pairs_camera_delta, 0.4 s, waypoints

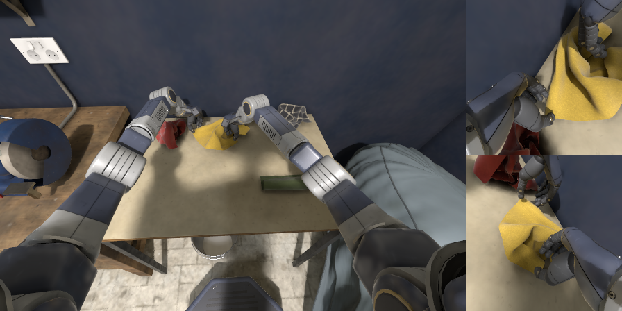R -6 -87 804, 1 64 77, -59 -62 52, 28, tips 15 26 124, 21 68 125, 4 68 126, -12 69 121, -28 71 109. L -167 -128 839, 0 64 77, -45 68 -58, 34, tips 15 -22 124, 21 -71 126, 4 -71 125, -12 -72 121, -28 -74 110. Base. Head -3 50. Camera 1403, 0 -64 -77

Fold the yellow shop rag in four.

R: position x=+1 y=+11 z=+11 grip=+1 thumb thumb_x=+0 thumb_y=+0 thumb_z=+0 index index_x=+0 index_y=+0 index_z=+0 middle middle_x=+0 middle_y=+0 middle_z=+0 ring ring_x=+0 ring_y=+0 ring_z=+0 little little_x=+0 little_y=+0 little_z=+0 | L: position x=+1 y=+8 z=+12 thumb thumb_x=+0 thumb_y=-1 thumb_z=+0 middle middle_x=+0 middle_y=+0 middle_z=+0 ring ring_x=+0 ring_y=+0 ring_z=+0 little little_x=+0 little_y=+0 little_z=+0 | base forward=+0 left=+0 turn_left=+0.0
